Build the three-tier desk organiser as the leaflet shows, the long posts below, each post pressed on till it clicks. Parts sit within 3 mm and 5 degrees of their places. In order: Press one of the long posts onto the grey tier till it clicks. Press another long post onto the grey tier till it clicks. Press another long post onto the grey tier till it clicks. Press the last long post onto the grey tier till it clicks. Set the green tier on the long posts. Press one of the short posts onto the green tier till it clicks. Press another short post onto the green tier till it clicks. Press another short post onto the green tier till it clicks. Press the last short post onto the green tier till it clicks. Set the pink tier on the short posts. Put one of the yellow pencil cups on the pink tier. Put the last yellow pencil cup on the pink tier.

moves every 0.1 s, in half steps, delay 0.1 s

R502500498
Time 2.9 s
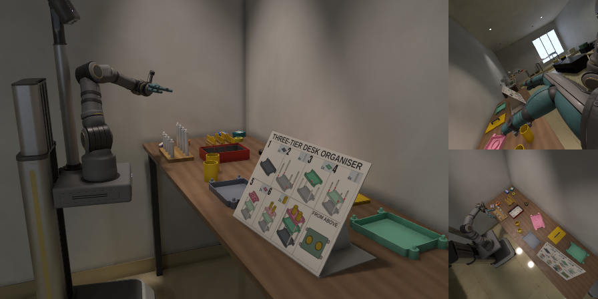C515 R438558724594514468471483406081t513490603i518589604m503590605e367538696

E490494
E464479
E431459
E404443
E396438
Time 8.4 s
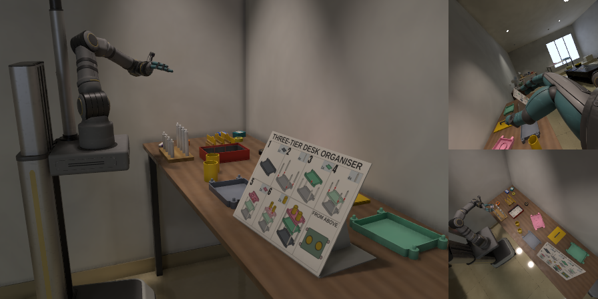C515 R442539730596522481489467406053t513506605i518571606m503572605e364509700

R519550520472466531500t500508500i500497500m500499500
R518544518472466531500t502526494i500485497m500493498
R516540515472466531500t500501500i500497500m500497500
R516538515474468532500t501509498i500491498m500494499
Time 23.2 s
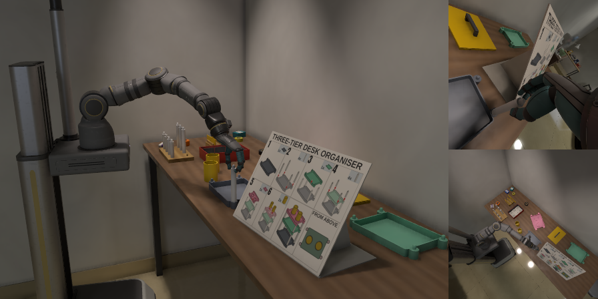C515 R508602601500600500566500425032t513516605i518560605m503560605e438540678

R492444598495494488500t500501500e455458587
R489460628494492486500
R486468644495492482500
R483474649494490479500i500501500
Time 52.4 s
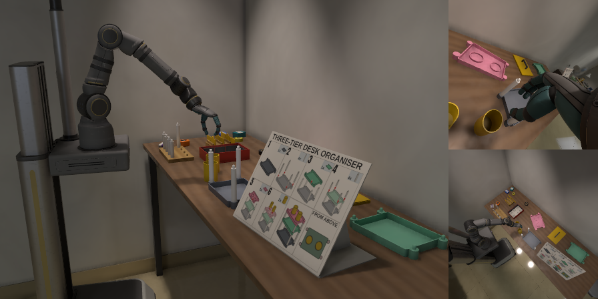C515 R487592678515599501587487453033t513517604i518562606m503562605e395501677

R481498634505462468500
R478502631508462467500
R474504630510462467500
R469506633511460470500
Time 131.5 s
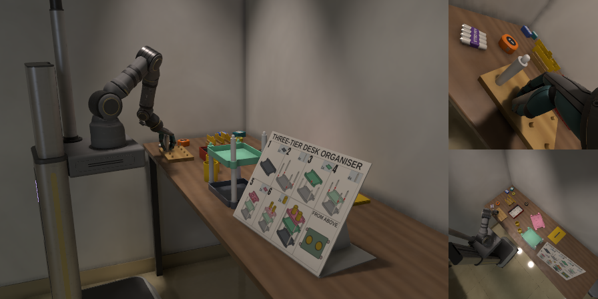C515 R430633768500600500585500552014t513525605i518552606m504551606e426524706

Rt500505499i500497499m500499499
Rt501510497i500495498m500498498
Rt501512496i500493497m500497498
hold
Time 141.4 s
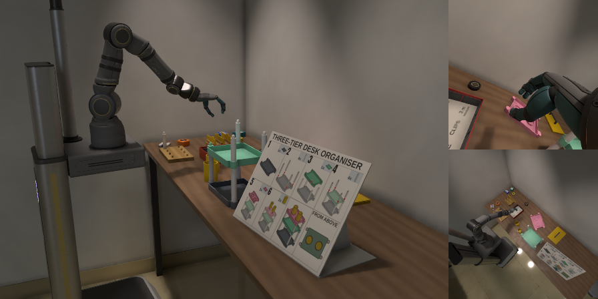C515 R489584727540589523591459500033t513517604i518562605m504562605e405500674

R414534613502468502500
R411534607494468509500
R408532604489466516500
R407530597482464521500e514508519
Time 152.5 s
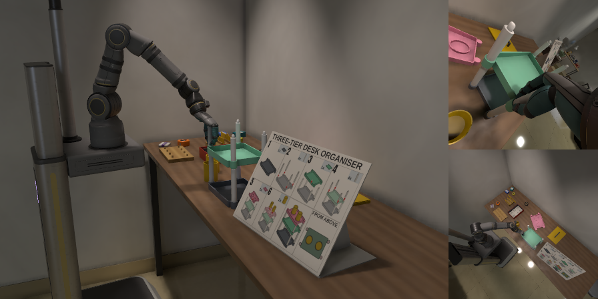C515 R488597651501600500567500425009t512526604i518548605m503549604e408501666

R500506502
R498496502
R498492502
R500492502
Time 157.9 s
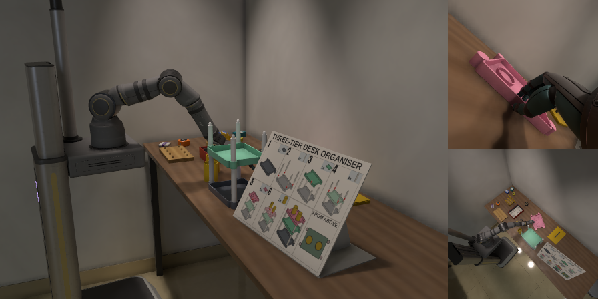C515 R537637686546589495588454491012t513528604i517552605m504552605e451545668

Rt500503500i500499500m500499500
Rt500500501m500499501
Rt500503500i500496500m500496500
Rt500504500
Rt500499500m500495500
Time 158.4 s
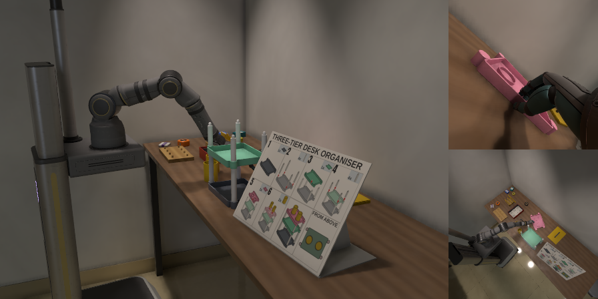C515 R537638686546589495588454491006t513531604i517549605m504549605e451545668

Rt500498500i500496500m500495500
Ri500496500m500497500
Ri500495500m500501500
Rt500504499i500499499m500499499
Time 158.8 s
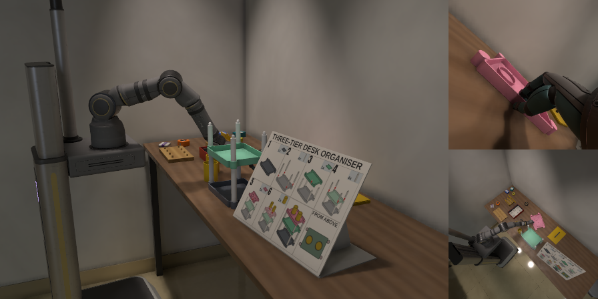C515 R537638686546589495588454491003t513529604i518545606m504545606e451545668

Rt501509498i500497498m500497499
Rt501510497m500496498
R500496500500500498500i500496498
R498486500500500492500t500507498
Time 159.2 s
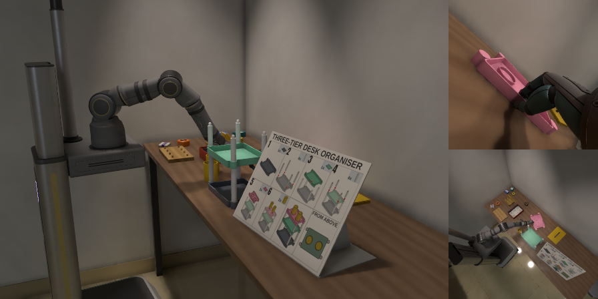C515 R537638686546589495588454491000t513532604i518545605m504545605e451545668

R498472500499500485500
R496456499497500475500
R496444499497500467500
R496440501497500465500
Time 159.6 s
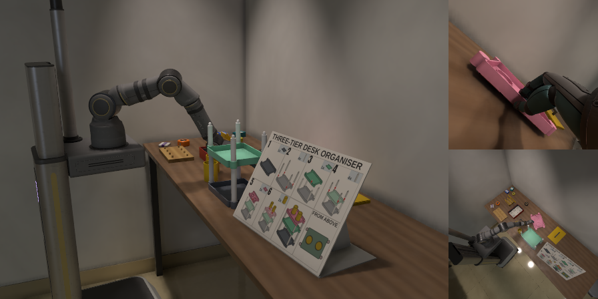C515 R537632685555583494583445492002t513531604i518546605m503545605e450543668

R496446501496500469500
R496460501498500477500e497494493
R498474500499500485500
R500484500
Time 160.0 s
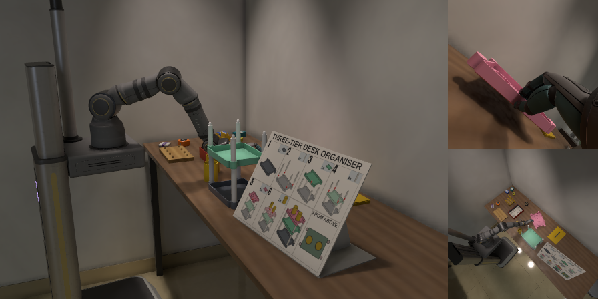C515 R537625686566575493574433492002t512531604i518546605m503546606e449541667

R500492500
hold
R500498500498500498500
hold
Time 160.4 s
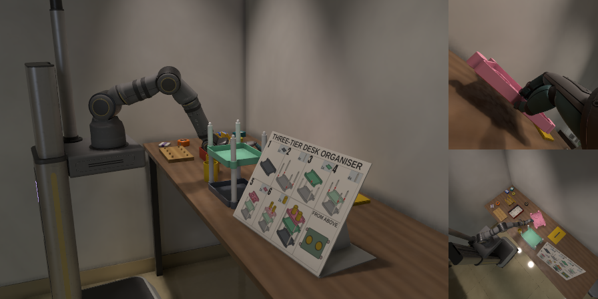C515 R537624686567574493573432492002t512531604i518546605m503546606e449541667

hold
R500498500500500498500t502507498i499494498m500495498
hold
hold
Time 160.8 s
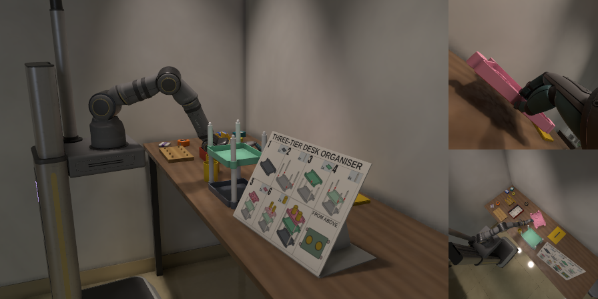C515 R537624686568573493573432493002t513531604i518546605m503545606e450542667

hold
R490478510500496498500
R479454522500492498500
R466422536500486498500
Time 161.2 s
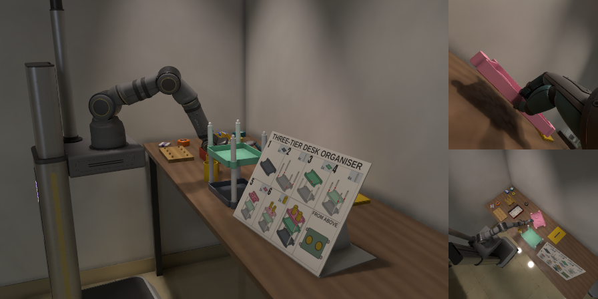C515 R536622687568573494573432494002t513531604i518546605m503545606e449539667

R456402546500480500500
R450390553500474500500
R448384557500470498500
R445384558498470498500
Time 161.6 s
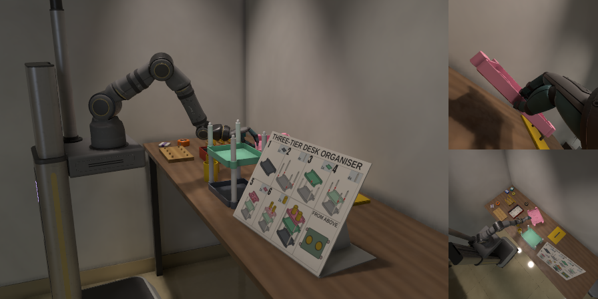C515 R529606695568573503573432502002t513531604i518546605m503545606e441525667

R445386558500472498500
R445386560500472498500
R445388560500472498500
R445388562500470498500
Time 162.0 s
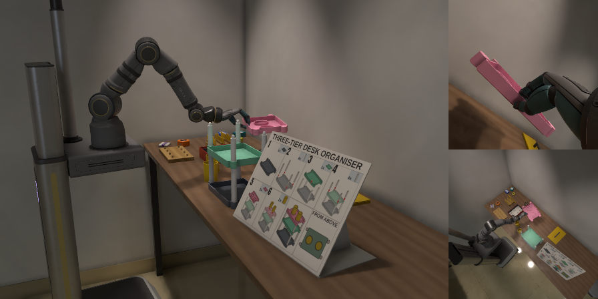C515 R520588705568572513571431514002t513531604i518546605m503545606e427511668

R445390562500470498500
R445396562500472498500
R448404557500476498500
R458424547500484498500
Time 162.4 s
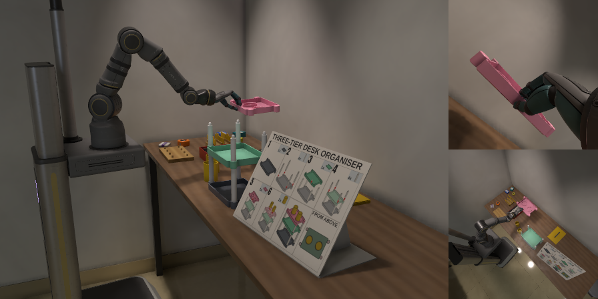C515 R511571715565572523568431524002t513531604i518546605m503545606e412503670

R471444535500490498500
R483466521500494500500
hold
hold
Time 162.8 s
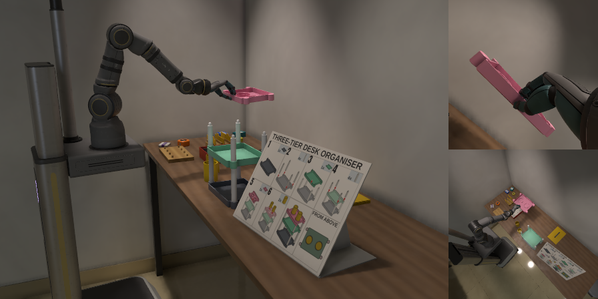C515 R507564719564572526567431528002t513531604i518546605m503545606e405501671

Rt501507498m501495497
hold
hold
B499498500
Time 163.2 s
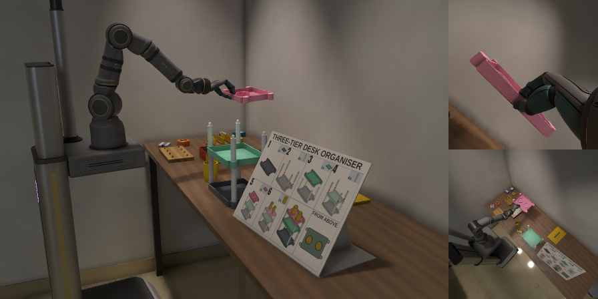C515 R507564720564572526567431528002t513531604i518546605m504545605e405500671

B495493500
B488484500
B481475500
B476466499
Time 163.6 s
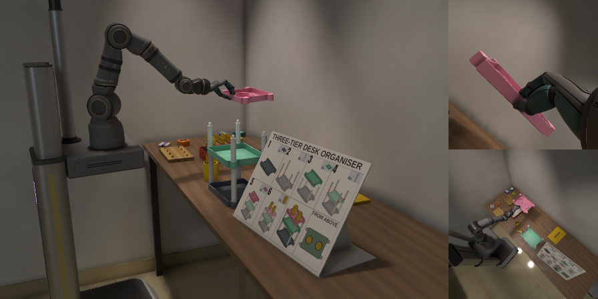C515 R506564713564572526567431528002t513531604i518546605m504545606e404501664

B471460499
B467453499
B463449500
B460444499
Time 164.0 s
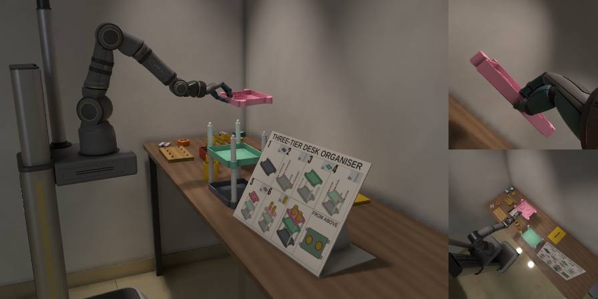C515 R503564691564572526567431528002t513531604i518546605m504545606e401501642

B458442499
B457441499
B458442500
B459443499
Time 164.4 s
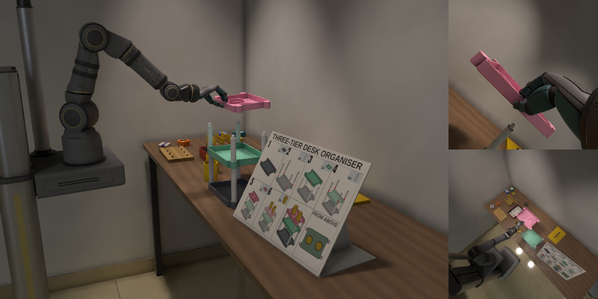C515 R498564661564572526567431527002t513531604i518546605m504545605e396501613

B461446499
B464450499
B468456500
B473463500
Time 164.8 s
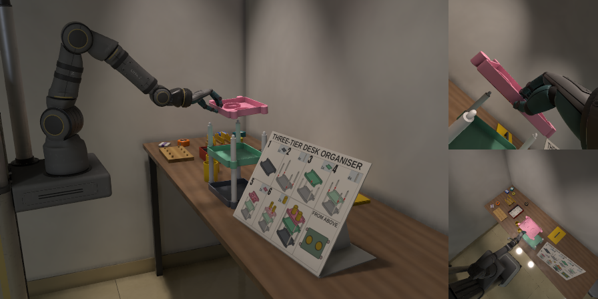C515 R494564636564572526567431527002t513531604i518546605m504545605e391501588

B479471500
B485479499
B491487500
hold
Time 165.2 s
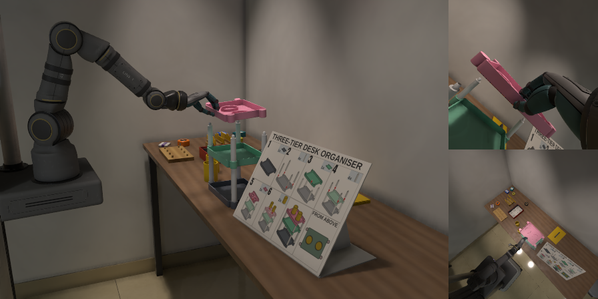C515 R492564624564572526567431527002t513531604i518546605m504545605e389501577

hold
hold
hold
hold
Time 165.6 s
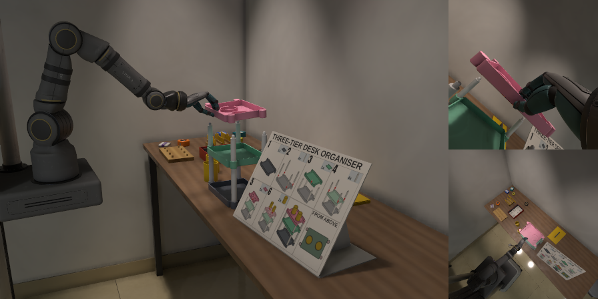C515 R492564625564572526567431527002t513531604i518546605m504545605e389501576

hold
hold
R503514496501504504500
R505528495500506508500
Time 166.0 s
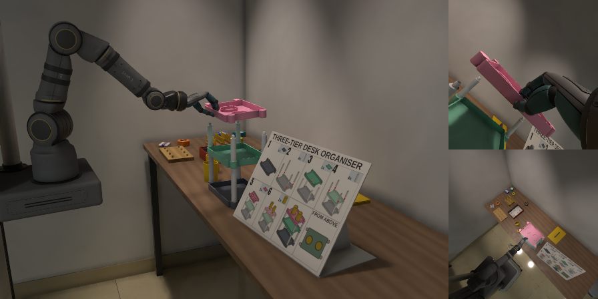C515 R492564624564572526567431527002t513531604i518546605m504545605e389501576

R505540495502508509500
R505540495501506506500
R503530496501504504500
hold
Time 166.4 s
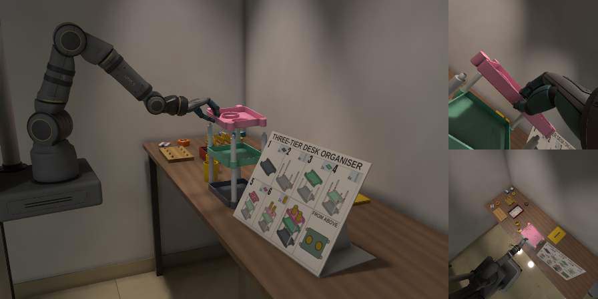C515 R492571624562575524571434524002t513531604i518546605m504545605e393502576

hold
hold
hold
hold
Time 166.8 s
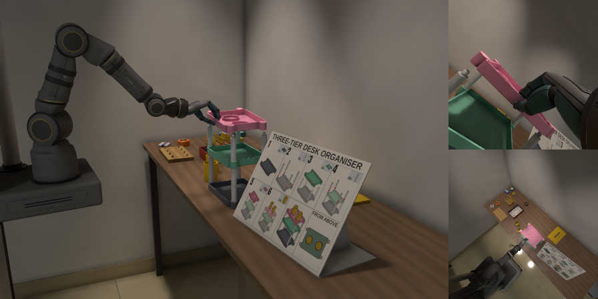C515 R492572624561575524571434524002t513531604i518546605m504545605e394502576

hold
R502504500496494499500
R504510499492490498500
R504518499492488498500
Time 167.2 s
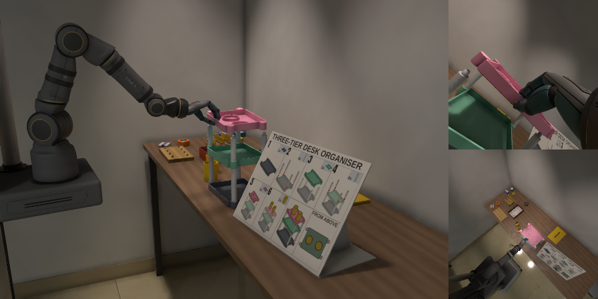C515 R493572624561576524571435527002t513531604i518546605m504545605e394502576

R504522499
R502524498
R500524498
R500518500
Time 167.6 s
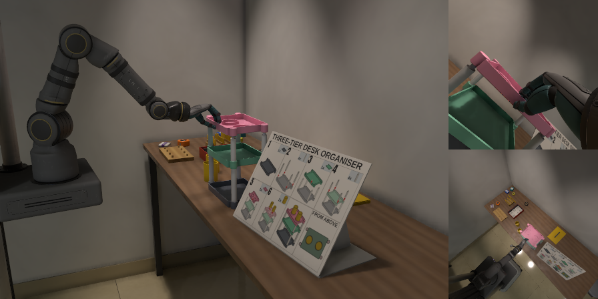C515 R493576623560576524570435531002t513531604i518546605m504545605e397503575

R500510500
hold
hold
hold
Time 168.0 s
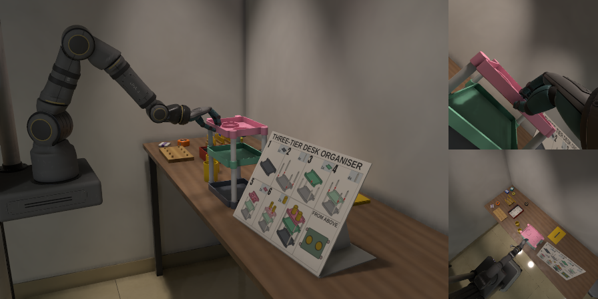C515 R493577624560576524570435531002t513531604i518546605m504545605e398504575

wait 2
R500500500500500500500t500503499i500497499m500497499
Rt500499500i500499500m500499500
Ri500501500m500501500
Rt500498500i500501500m500502500
Rt500498500i500502499m500503499
Rt500497500i500503500m500503500
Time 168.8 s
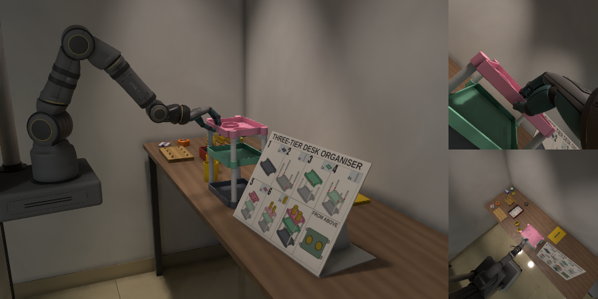C515 R493577624560576524570435531006t513529604i518548606m504547606e398504575

Rt500493500i500508500m500508500
Rt500494500i500506500m500507500
Rt500497500
hold
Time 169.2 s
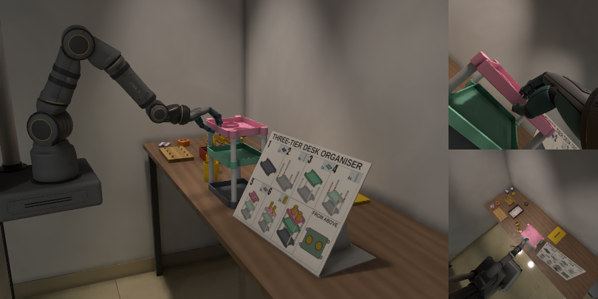C515 R493577624560576524570435531018t513523604i518554605m504554606e398504575

R502486498t500501500
R502460498
R499438504t500495500i500505500m500505500
R495430515502502502500t500489500i500511500m499511500
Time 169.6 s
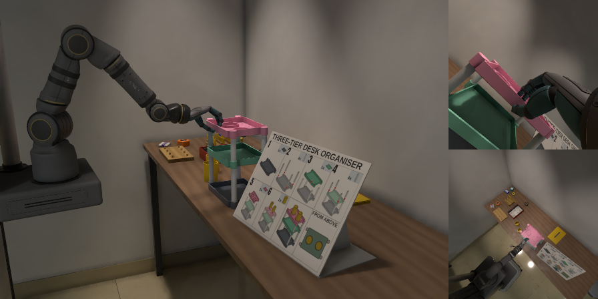C515 R493574624560576524570435531019t513524604i518555605m504555605e395502576

R484440538504506503500t500484500i500516500m499516500
R472458570509510506500t500482500i500518500m500518500
R462478601515516509500t500481500i500518500m500518500
R456498620520522514500t500486500i500513500m500514500
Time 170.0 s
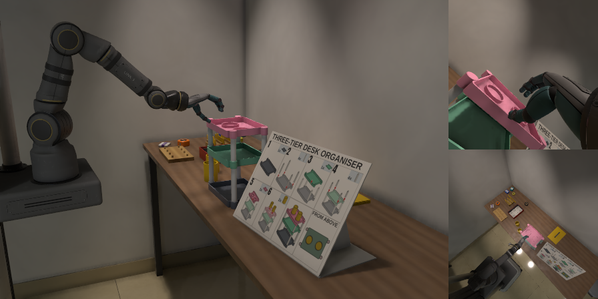C515 R490565630560576525572435527054t513507605i518573606m503573606e389501579

R457512626525526519500
R462526621528526524500
R470536610531524528500
R482548600533522531500
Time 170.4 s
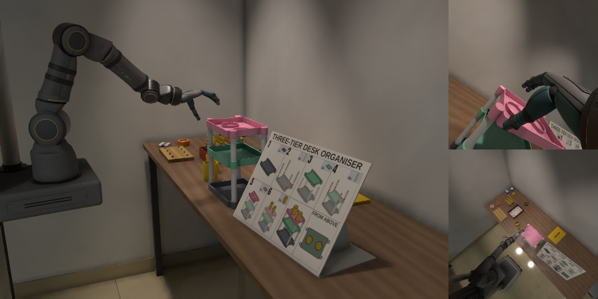C515 R484567650556578527580440508076t513495605i518584606m503584606e395503585

R493558590534516533500
R500568582534512535500e571546532
R508574575534508537500
R512578574531508539500
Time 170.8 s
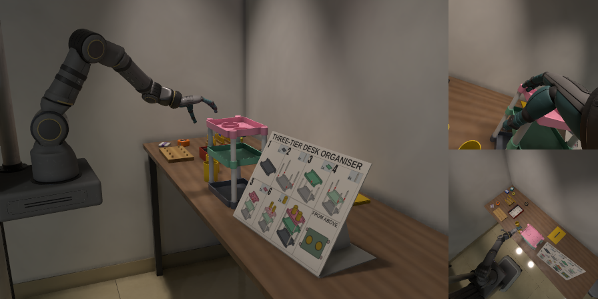C515 R482576665544582537589456491076t513495605i518584606m503584606e405510591

R516582576529508538500
R517588581527512540500
R516594585523514537500
R517600589520516534500
